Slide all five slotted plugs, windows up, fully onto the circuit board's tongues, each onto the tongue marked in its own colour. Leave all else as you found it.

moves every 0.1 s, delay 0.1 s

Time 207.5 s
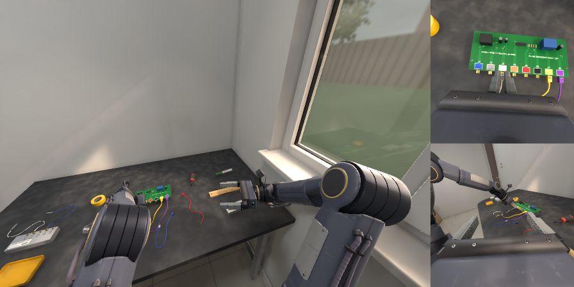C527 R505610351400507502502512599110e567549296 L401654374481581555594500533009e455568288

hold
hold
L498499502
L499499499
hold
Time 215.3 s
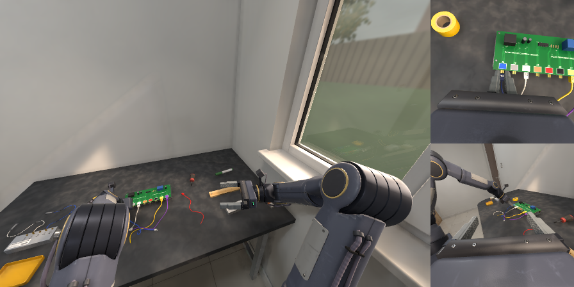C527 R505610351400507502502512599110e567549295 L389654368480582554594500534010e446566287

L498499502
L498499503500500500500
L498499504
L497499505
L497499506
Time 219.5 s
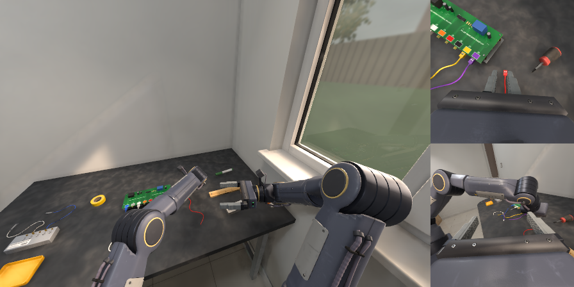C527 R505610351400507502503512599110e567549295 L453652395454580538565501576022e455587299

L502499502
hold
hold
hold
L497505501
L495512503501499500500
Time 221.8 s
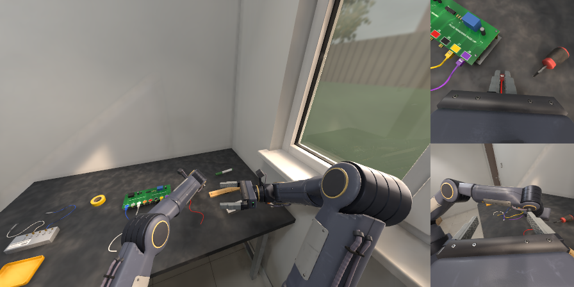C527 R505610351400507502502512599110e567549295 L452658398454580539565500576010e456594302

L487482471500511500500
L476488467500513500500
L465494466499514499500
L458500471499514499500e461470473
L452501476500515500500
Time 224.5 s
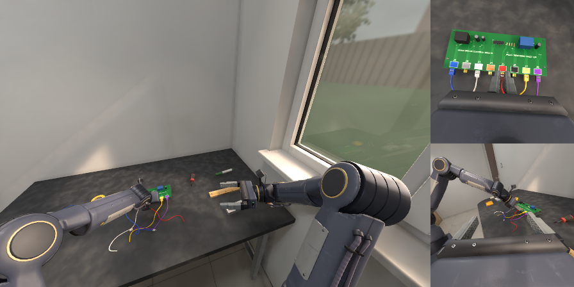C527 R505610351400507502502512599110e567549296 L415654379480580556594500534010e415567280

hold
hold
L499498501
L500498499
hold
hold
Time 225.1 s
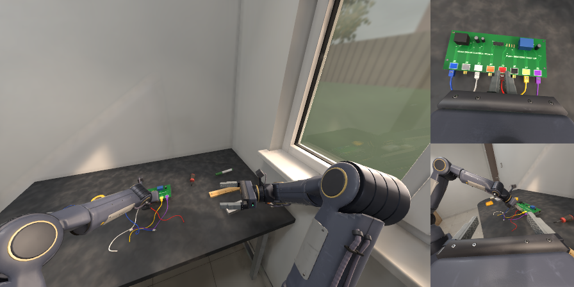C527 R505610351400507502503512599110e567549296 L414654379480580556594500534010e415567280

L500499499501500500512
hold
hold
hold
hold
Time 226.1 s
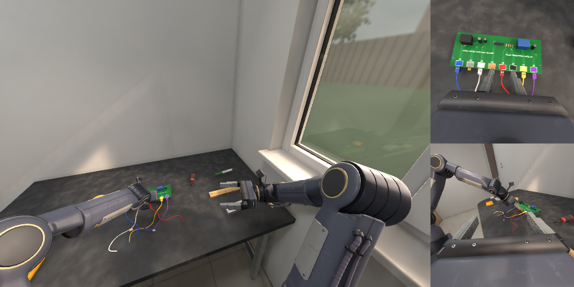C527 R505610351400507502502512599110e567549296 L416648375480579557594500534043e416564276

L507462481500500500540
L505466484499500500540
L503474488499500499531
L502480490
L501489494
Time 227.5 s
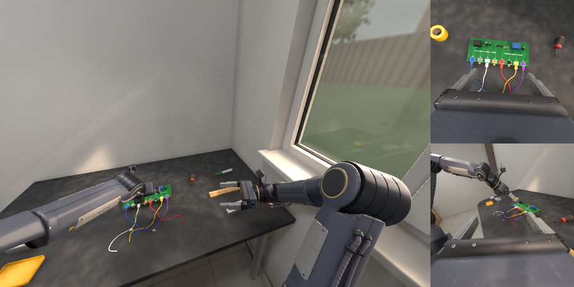C527 R505610351400507502502512599110e567549296 L419629367480580557594500534110e415554262

done
